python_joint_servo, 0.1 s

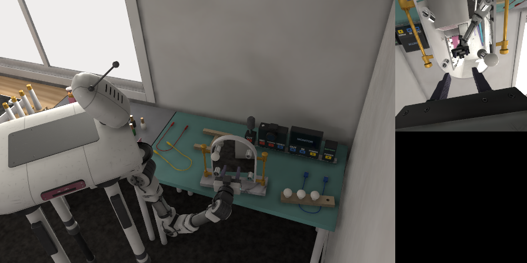R joints 31 9 15 131 -84 98 138, 620 -73 236, 60 80 0, -80 60 -5, 51. Torso joints 613. Base. Camera 150 -1058 1415, 24 72 -66, 92 -38 -8
arm.servo_j([0.546, 0.164, 0.264, 2.283, -1.474, 1.706, 2.405])
arm.gripper.move(0.051)
torso.move(0.613)
base.move(0.000, 0.000, 0.000)

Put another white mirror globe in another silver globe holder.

arm.servo_j([0.547, 0.164, 0.265, 2.285, -1.472, 1.707, 2.406])
base.move(0.039, -0.016, 0.003)
